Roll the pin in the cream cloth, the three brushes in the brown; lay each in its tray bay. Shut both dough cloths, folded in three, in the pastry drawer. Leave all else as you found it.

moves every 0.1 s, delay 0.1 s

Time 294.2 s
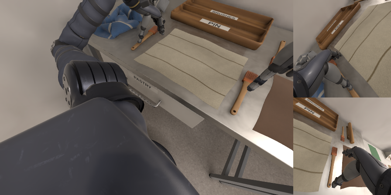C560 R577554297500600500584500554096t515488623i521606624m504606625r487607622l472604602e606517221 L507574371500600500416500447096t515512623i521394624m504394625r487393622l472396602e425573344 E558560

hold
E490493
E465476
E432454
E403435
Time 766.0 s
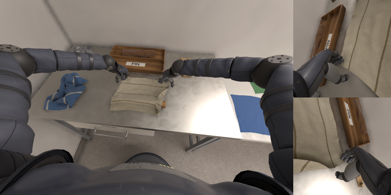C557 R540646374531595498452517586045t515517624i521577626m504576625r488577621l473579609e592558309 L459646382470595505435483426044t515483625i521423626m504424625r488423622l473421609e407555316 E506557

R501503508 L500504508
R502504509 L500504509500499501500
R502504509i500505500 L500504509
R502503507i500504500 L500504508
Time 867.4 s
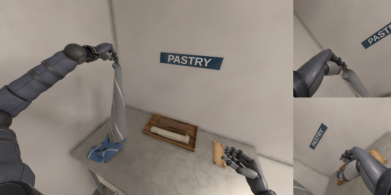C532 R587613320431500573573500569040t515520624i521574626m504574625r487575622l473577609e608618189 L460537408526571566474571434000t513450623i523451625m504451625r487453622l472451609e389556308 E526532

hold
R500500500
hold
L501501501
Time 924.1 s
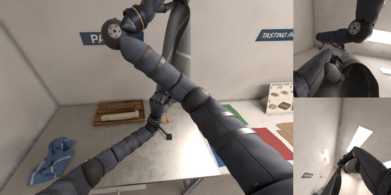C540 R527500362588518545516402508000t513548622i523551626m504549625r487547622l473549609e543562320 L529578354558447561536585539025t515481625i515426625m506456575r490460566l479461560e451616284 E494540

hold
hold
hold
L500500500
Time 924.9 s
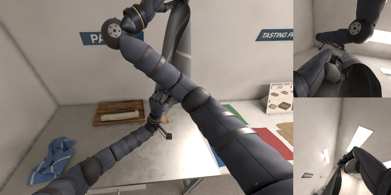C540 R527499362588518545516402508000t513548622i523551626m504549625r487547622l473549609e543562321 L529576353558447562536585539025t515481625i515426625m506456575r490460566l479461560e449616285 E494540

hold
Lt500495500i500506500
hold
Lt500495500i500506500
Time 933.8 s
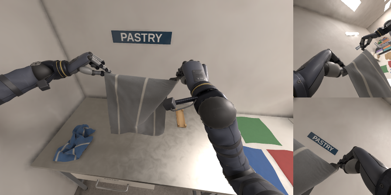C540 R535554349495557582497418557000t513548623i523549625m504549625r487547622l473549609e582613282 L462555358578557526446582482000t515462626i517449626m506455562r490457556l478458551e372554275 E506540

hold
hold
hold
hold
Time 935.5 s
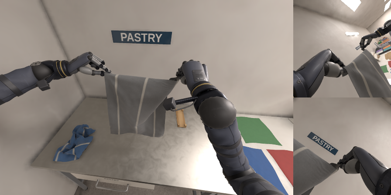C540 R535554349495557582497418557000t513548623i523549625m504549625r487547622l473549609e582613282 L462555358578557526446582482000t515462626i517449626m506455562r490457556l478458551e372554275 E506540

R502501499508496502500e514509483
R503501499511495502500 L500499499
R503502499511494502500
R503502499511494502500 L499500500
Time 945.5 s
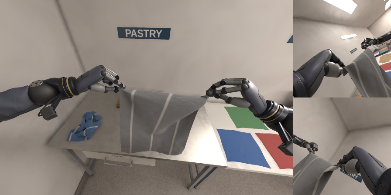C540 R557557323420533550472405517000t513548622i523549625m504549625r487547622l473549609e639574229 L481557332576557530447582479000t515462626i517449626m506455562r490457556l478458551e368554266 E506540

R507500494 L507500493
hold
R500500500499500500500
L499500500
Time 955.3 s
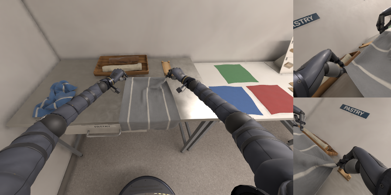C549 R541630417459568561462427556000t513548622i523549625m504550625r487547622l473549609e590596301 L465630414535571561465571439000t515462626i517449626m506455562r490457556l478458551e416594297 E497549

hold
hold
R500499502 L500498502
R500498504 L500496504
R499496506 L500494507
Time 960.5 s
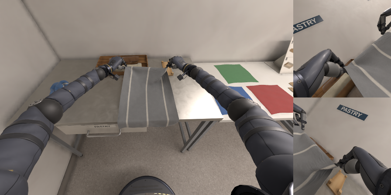C549 R541614425459569560461428557000t513549622i523549625m504550625r487547622l473549609e589585308 L465613423535571562465571439000t515462626i517449626m506455562r490457556l478458551e417581305 E497549

R500500500
hold
hold
hold
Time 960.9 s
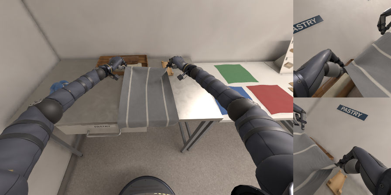C549 R541614425459569560461427557000t513548622i523549625m504550625r487547622l473549609e589585308 L465612423535571562465571439000t515462626i517449626m506455562r490457556l478458551e417581305 E497549

hold
hold
hold
hold
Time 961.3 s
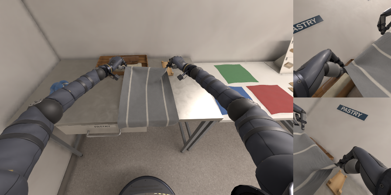C549 R541614425459569560461427557000t513548622i523549625m504550625r487547622l473549609e589585308 L465612423535571562465571439000t515462626i517449626m506455562r490457556l478458551e417581305 E497549

hold
hold
hold
hold
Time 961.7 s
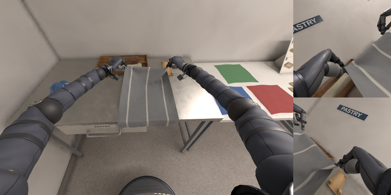C549 R541614425459569560461427557000t513548622i523549625m504550625r487547622l473549609e589585308 L465613423535571562465571439000t515462626i517449626m506455562r490457556l478458551e417581305 E497549

hold
hold
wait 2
R500495502 L500495501
R500490504501500501500 L500491502
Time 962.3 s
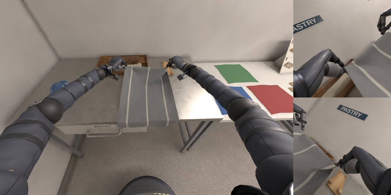C549 R541614425459569560461428557000t513548622i523549625m504550625r487547622l473549609e589585308 L465612423535571561465571439000t515462626i517449626m506455562r490457556l478458551e417581305 E497549

R499489504 L499489503
R499491503 L499491503
R500494502 L500495502
R500497501
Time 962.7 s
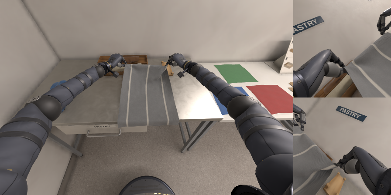C549 R541609427459568561462427556000t513548622i523549625m504550625r487547622l473549609e588583309 L465608424535571562465571439000t515462626i517449626m506455562r490457556l478458551e416578306 E497549

L500499500
hold
hold
hold
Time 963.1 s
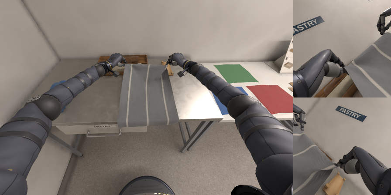C549 R541609427459568561462427556000t513548622i523549625m504550625r487547622l473549609e588582310 L465608424535571562465571439000t515462626i517449626m506455562r490457556l478458551e416578306 E497549

hold
hold
R500504497 L500504497
R500508494499500499500 L500509493499500501500
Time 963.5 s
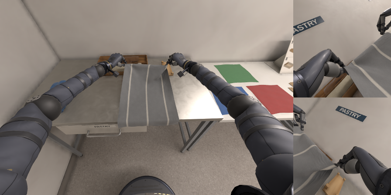C549 R541609427459568561462427556000t513548622i523549625m504550625r487547622l473549609e588582310 L465608424535571562465571439000t515462626i517449626m506455562r490457556l478458551e416578306 E497549

R501512490498501499500 L501514490498500501500
R501515487498501498500 L501518487497501501500
R501518485497500498500 L501520485497501502500
R501517485497500498500 L501518485498500502500
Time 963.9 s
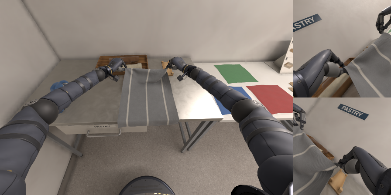C549 R541616422461571559460429559000t513549622i523549625m504550625r487547622l473549609e592585307 L465615419534573559464568436000t515462626i517449626m506455562r490457556l478458551e413580304 E497549

R500517485497500498500 L500518485497500502500
R499517484496500497500 L501518484496500502500
R499516484495500497500 L501517484496500502500
R499517484495500497500 L501517483496500502500
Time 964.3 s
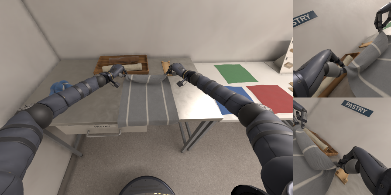C549 R541623415464575555458434562000t513549622i523549625m504550625r487547622l473549609e597586303 L465623412532577555462564433000t515462626i517449626m506455562r490457556l478458551e409582300 E497549

R499516483495499497500 L501517483496500502500
R498515483495499497500 L501516483496500502500
R499512487496500497500 L501512486497500502500
R498509490497500498500 L501508490498501501500
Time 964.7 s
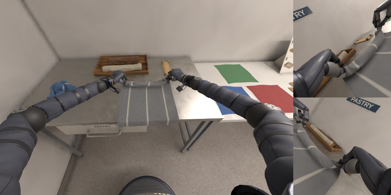C549 R540631408467581549455441567000t513549622i523549625m504550625r487547622l473549609e602584301 L466631405529581551460559430000t515462626i517449626m506455562r490457556l478458551e405583298 E497549

R499505495 L500504494
L499501498499500500500
R500500500
hold
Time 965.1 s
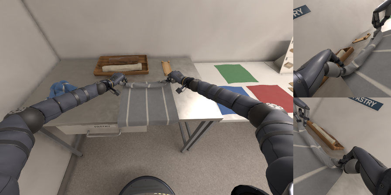C549 R540633406468582547454443568000t513549622i523549625m504550625r487547622l473549609e603583301 L466632402529582550459557429000t515462626i517449626m506455562r490457556l478458551e403583297 E497549

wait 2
Rt505520490i497487494m501495496r500502500l499502501 Lt503470486i505526486m500500501r500500501l500500501
Rt503502497i498498498m500507500r500507500l498510502 Lt501487494i501509495m500501505r500501502
Rt502481502i499517502m500514501r500517501l498517501 Lt500508498i499487500m500502508r500501505l501501504
Rt502474502i498519500m500516500r500520501l500519500 Lt500516499i498480501m500500506r500502505l501502505
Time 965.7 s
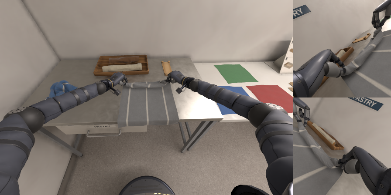C549 R540633406468582547454443568000t514549622i524549625m504552625r487549622l472552610e603583301 L466632403529582549459557429000t515462625i517448625m506456564r490457557l478458552e403582297 E497549

Rt503470504i499522500m500511500r501513500l501512499 Lt500519500i498478500m500500503r500501504
Rt501483501i498512499m500510500r501508499l501507499 Lt500512501i499488500m500500502
Rt500495500i499505499m500506500r500505499l501505499 Lt500504500i500497499m500500502r500500502l500500502
Ri499500500 Li500501500m500500502r500500502
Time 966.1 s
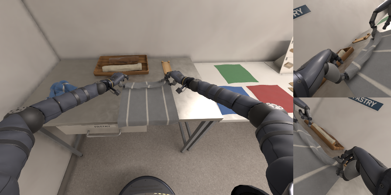C549 R540633406468582547454443568034t515521625i522572625m504568625r488568622l472570609e603583301 L466632403529582549459557429022t515479624i515427625m506456570r490459562l479460556e403582297 E497549

Ri500499500 Lt500499500m500500502r500500502l500500502
Rr500501500 L500500500m500500502r500500502
Lm500500502
Lr500501501l500501501
Lr500501501
Ll501501501
hold
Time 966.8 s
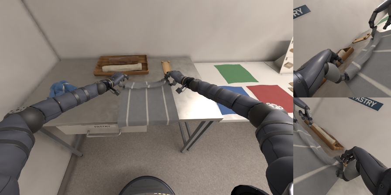C549 R540632406468582547454443568036t515521624i521572625m504572625r488572622l473574609e603583301 L466632403529582549459557429021t515478624i515428625m506457574r490460566l478461559e403582297 E497549

R503495499 L498495499
R508487499 L493488499
R513479497 L488479497
R518473493 L484472493501499500500
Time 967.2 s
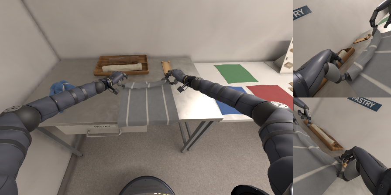C549 R543629405468582547454443568036t515521624i521572625m504572625r488572622l473574609e605580301 L464629402529582549459557429021t515478624i515428625m506457574r490460566l479461560e401580297 E497549

R520472489501501500500 L482472488
R520476485503502501500 L482476484503498499500
R518481481504503502500 L483480480504497498500
R517483476504503503500 L484483475504496498500e475502473
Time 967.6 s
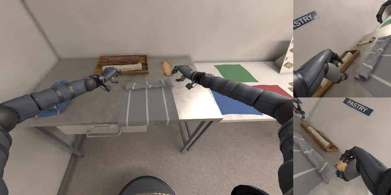C549 R551618400468580551456440567036t515521624i521572625m504572625r488572622l473574609e615572296 L456618397528580553462560430021t515478624i515428625m506457574r490460566l479461560e392573292 E497549

R517484470504503503500 L485484470505496498500e475504469
R517486465505503503500 L486486464505497498500
R515489460505503503500 L487489458505497497500
R513492455504504503500e522504456 L488491454505497497500
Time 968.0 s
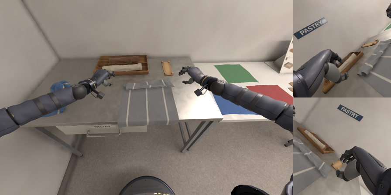C549 R558611387467575558462434565036t515521624i521572625m504572625r488572622l473574609e626574281 L449611383527575560468566432021t515478624i515428625m506457574r490460566l479461560e380575278 E497549

R511494457504503502500e518502459 L490495456504497498500
R508496466503502502500e512504466 L493498465503498498500
R505500479501501501500 L496500478501499499500
R501501492 L498501492
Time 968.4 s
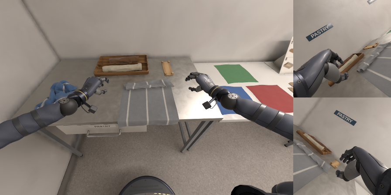C549 R563608370468571563467429563036t515521624i521572625m504572625r488572622l473574609e633576264 L446608366527571565472571435021t515478624i515428625m506457574r490460566l479461560e373578262 E497549

R500501500500500500500 L500501500500500500500
hold
R500501500 L500500500
hold
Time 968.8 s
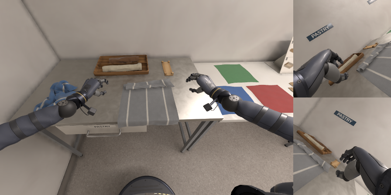C549 R563609369468571563467429563036t515521624i521572625m504572625r488572622l473574609e634576261 L445609364527571565472571435021t515478624i515428625m506457574r490460566l479461560e372578259 E497549

hold
Lt500501500i500499500m500500501
Lt500508502i501491502m499499511r500500503l500500501
Lt500520502i502479502m498490532r499498527l501502514
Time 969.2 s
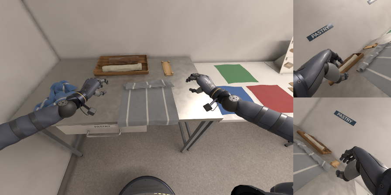C549 R563609369468571563467429563036t515521624i521572625m504572625r488572622l473574609e634576261 L445609364527571565472571435022t515479625i515427625m506457575r490460566l479461560e372578259 E497549

Lt500527500i503473499m497462547r497473551l499490538
Lt500525497i502478497m498441538r497441549l494459546
Li504487497m500448518r499442528l490438528
Lm501474503r500460505l494447504
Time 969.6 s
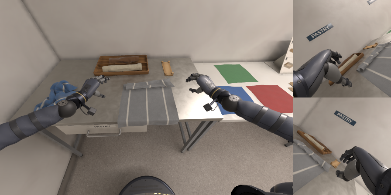C549 R563609369468571563467429563036t515521624i521572625m504572625r488572622l473574609e634576262 L445609364527571565472571435088t515508624i518398625m503411626r487421622l476438607e372578259 E497549

Lm501490499r500484498l499474495
Lr500492498l501490495
R499500495501500501500t500496500i500505500m500505500r500505500l500505500 L501500495501499500500t500488501i500508501m500507499r500507499l501517505
R497501487502501501500 L503501487502499499500t500484501i500512501m500511499r500512500l500505503
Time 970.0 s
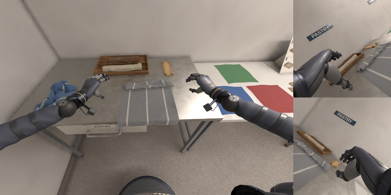C549 R563609369468571563468429563036t515521624i521572625m504572625r488572622l473574609e634576261 L445609364527571566473571435096t515512623i521395624m504394626r487394622l472399604e372578259 E497549

R495503477503501501500t500496500 L506503477503499498500t500485501i500513501m500511500r500512500l500506503
R492504468505502502500 L508504469505498498500t500488500i500511500m500512500r500512500l500507501e497506481
R491507463506502503500 L509507464506498498500t500487500i500511500m500512500r500512500
R490509464506502503500 L510509464506498498500t500489500i500510500m500512500r500512500l500508501
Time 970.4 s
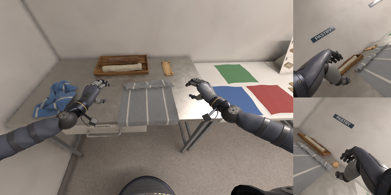C549 R560610358468566568471425559045t515517624i521577625m504577625r488577622l473579609e635579254 L448610353527566570476575439067t515493624i521412626m504410625r488411622l472413609e371581253 E497549

R490511466506502503500e501504483 L510511466506498498500t500496500i500510500m500511500r500505500l500506500
R490513468506502503500 L510513469506498498500t500498500i500505500m500505500r500505500
R490514469506502503500 L510514470506498497500t500502500i501500500m499500500
R490515469506502503500 L510514471506498497500t500492499i500503499m500501499r500503500
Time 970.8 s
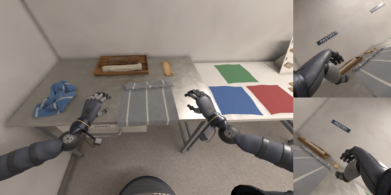C549 R556615343467558575477418553045t515517624i521577625m504577625r488577622l473579609e635581246 L452615339526558577480581445049t515485624i521422626m504421625r488421622l472421609e371585244 E497549

R490516471506502502500 L510515472506498498500t500498500i500502500m500502500
R490517473506502503500 L510517474507498498500t500494500i500505500e507515492
R491519475507502503500 L510520476508498498500t500502500i501500500
R491521477509502503500 L510522477509497497500i500499500
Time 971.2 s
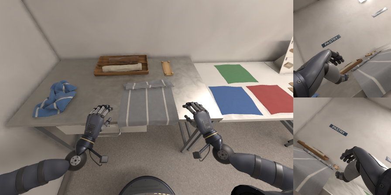C549 R552621331467549581482413545045t515517624i521577625m504577625r488577622l473579609e633587239 L457622327526549583485587454042t515481624i521425625m504423625r488422622l472421609e374592239 E497549

R490524477510503503500 L510524478510497497500
R490528478510503504500 L510527479510497497500
R490530479510503504500 L510530480510497497500
R489532481510503504500 L511532481511497498500
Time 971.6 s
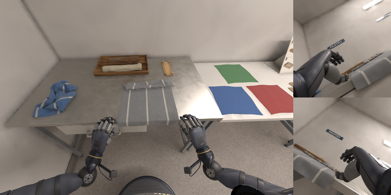C549 R548632321469534589489406532045t515517624i521577625m504577625r488577622l473579609e626599233 L461632317524534591492594467045t515483624i521423625m504423625r488422622l472421609e381603235 E497549

R490530484509502503500 L510530485510498498500
R493524489507501502500 L507523489507498498500
R496515494504501501500 L504515493504499499500
R498506497
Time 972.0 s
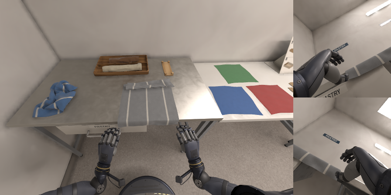C549 R544643315471521593494402520045t515517624i521577625m504577625r488577622l473579609e615611230 L465643311521521595495598480045t515483624i521423625m504423625r488422622l472421609e391614233 E497549

L500501500
hold
hold
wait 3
L500500501
